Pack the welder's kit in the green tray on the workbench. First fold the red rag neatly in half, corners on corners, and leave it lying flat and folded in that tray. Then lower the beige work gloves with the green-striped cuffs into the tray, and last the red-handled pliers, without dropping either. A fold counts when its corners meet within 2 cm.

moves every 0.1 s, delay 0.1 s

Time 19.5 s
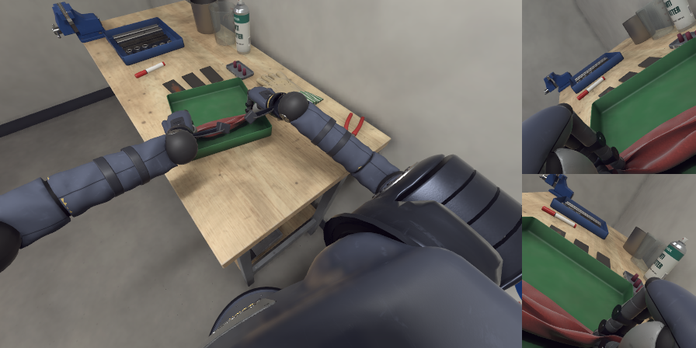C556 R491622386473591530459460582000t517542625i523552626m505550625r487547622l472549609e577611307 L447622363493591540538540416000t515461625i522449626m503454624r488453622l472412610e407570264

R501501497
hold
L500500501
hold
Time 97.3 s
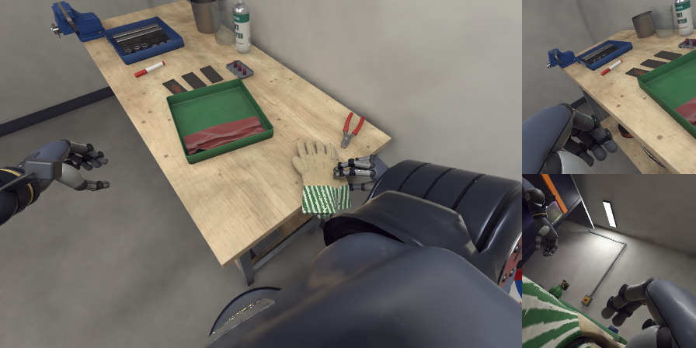C556 R553629326414547520454412510056t515511624i523582625m506582625r490540566l479539560e581621245 L417594308520592533536524410036t515479624i521427626m504427625r487427622l472425609e369542206

R490500496e500498493
R495500497500500501500e501499496
R498500499
hold
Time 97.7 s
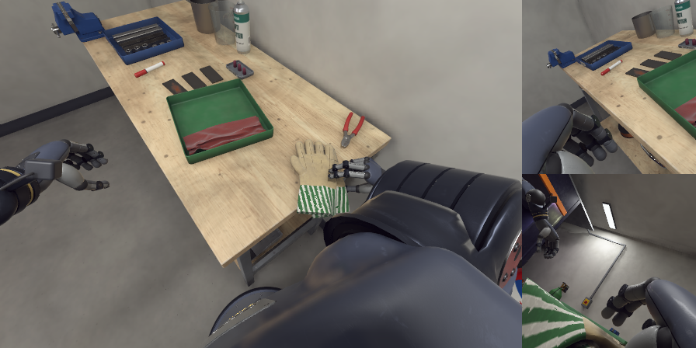C556 R551629325413545520456411510056t515511624i523582625m506582625r490540566l479539560e581620243 L417593308520592533536524410036t515479624i521427626m504427625r487427622l472425609e369541206

hold
R499499500t500505500i500496500m500496500
R498498499t500506500i500495500m500495500
R497498498t500501500i500495500m500495500
R496499498t500498500i500495500m500495500
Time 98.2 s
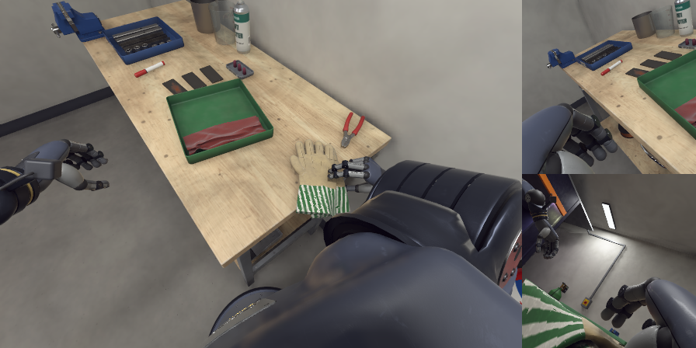C556 R550629325413545520456411510050t515514624i523579625m506579625r490540566l479539560e581620243 L417593308520592533536524410036t515479624i521427626m504427625r487427622l472425609e369541206

R496501498i500495500m500495500
R496501498i500495500m500495500
Ri500495500m500495500
Ri500495500m500495500
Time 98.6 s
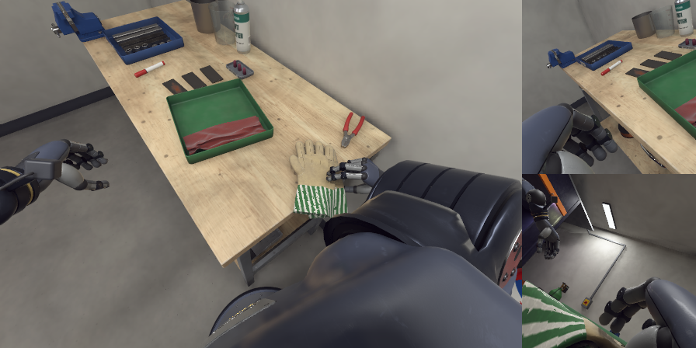C556 R548629324413545520456411510046t515512624i523573625m506573625r490540566l479539560e580620242 L417593308520592533536524410036t515479624i521427626m504427625r487427622l472425609e369541206

Ri500495500m500495500
Ri500495500m500495500
R500499500t501509500i500496499m500497499
R500498500t501510500r500500498l500500499
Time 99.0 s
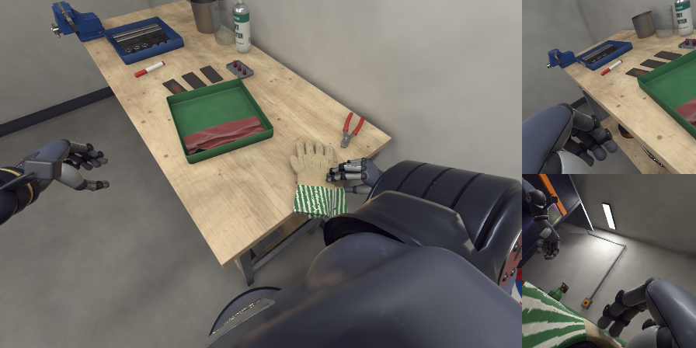C556 R548628324413545520456411510041t515512624i524567626m506567626r490540566l479539560e580620242 L417593308520592533536524410036t515479624i521427626m504427625r487427622l472425609e369541206

R500497500t501512499i500496499m500496498l500500498
R500497500t500509499i499494499m500494499r500500497l500500497
R500498500t500508499i499492499m500494499
Rt500507499i499492498m500493498r500501498l500501498
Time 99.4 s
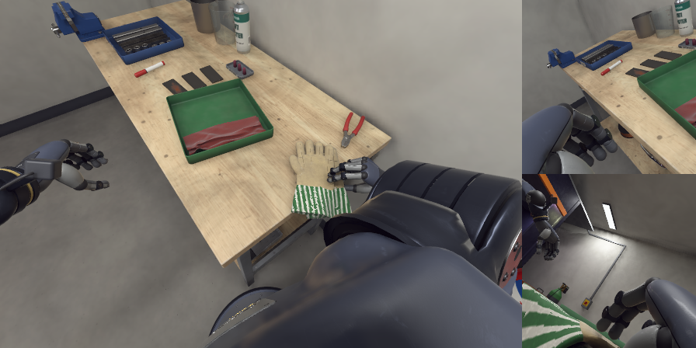C556 R548628324413545520456411510027t515522624i524564625m506564624r490540564l479539558e580620242 L417593308520592533536524410036t515479624i521427626m504427625r487427622l472425609e369541206

Rt500509499i499491498m500492498r500501498l500501498
Rt501511498i499491498m500492498r500501498
R500499500t501512497i499490497m499491497r500501498
R499495500t501513497
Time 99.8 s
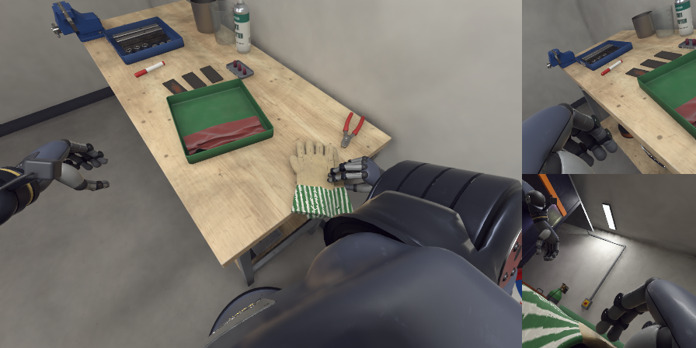C556 R548627324413545520456411510024t515524624i524562625m507562625r490541561l478540555e580620242 L417593308520592533536524410036t515479624i521427626m504427625r487427622l472425609e369541206

R499490500t501514497m499491496
R498486500t501518496i498489497m500490496l500500499
R497484500t501519496r500500499
R494481501500500499500t501520495i498489496m500490496
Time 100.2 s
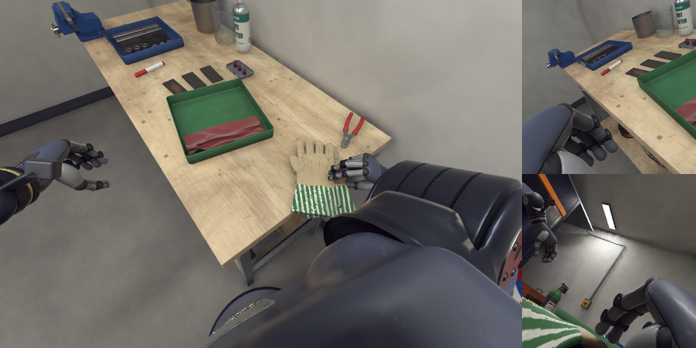C556 R548623324413546520456411510023t515523624i524560625m506561625r490542560l478540555e581620241 L417593308520592533536524410036t515479624i521427626m504427625r487427622l472425609e369541206

R492477503500499499500t501521494i498488495m499489495
R488474506500498498500t501522494
R485473508499498497500t502523494m499488495e511495509
R483472508499498496500t502524493i498487495m500488494e513494511
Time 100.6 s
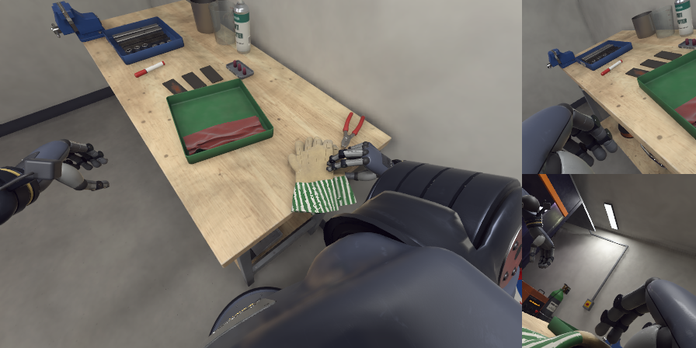C556 R544614326414548518453412510022t515523624i523560625m506560625r490541559l478540554e583619242 L417593308520592533536524410036t515479624i521427626m504427625r487427622l472425609e369541206

R482472508500497496500t502525493i498486495m500487494e512496514
R482473509500497497500t501527492r500501499l501500499e512497519
R481474511499498497500
R478475514499497496500t502529491i497485494m499486493
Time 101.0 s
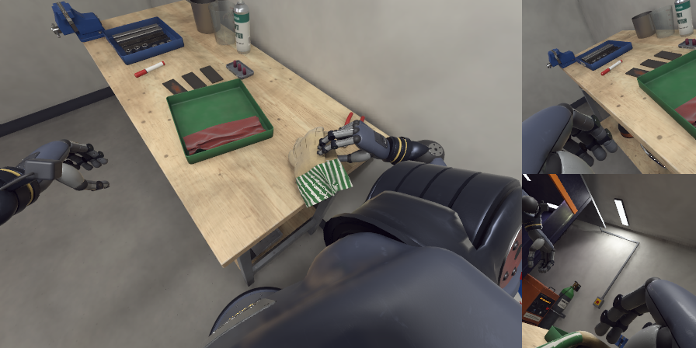C556 R536602330416553514448415509022t516523624i524560625m507560625r490542559l478540554e589617249 L417593308520592533536524410036t515479624i521427626m504427625r487427622l472425609e369542206

R476477516500497496500
R475479518500497496500t502531490i497484494m498485492r499500499l500501499
R474481518500497496500
R475481518500497497500t502532489i498483493m499484492e509488539
